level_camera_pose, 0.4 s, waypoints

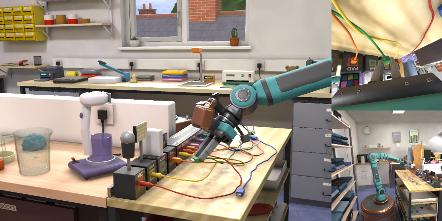R 99 388 1244, -64 71 -28, 40 0 -92, 19. Base. Camera 471, 0 19 98, 100 3 0
R525597561436571472540500408019 B500500500

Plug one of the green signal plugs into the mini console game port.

R517596561430571506491500400000
